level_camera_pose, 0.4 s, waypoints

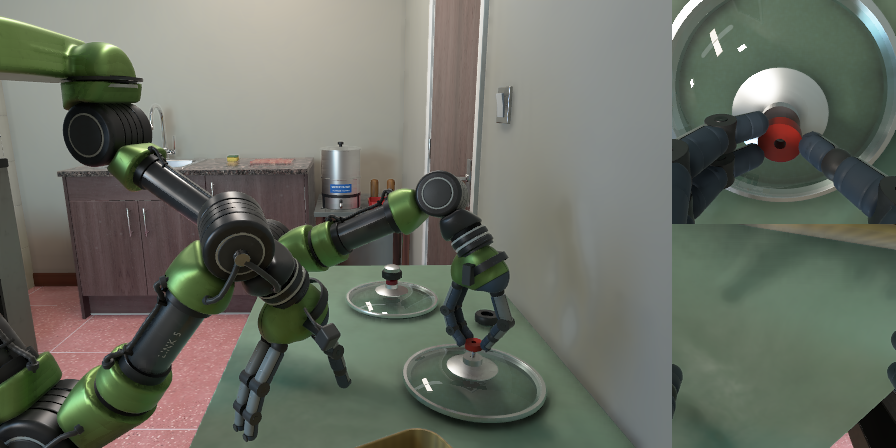R -52 354 541, 0 100 0, -77 0 -64, 126, tips 0 -75 145, 12 74 146, -12 74 146. L 219 364 718, 0 100 0, 72 0 -69, 20, tips 0 18 145, 12 -18 146, -12 -20 147. Base. Camera 447, 0 23 97, 100 1 0
R487588385500600500423500436126t500500500i500500500m500500500 L555591430500600500572500431020t500500500i500500500m500500500 B500500500

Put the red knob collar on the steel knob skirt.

L555593430500600500572500431005t500492497i500506498m500508498
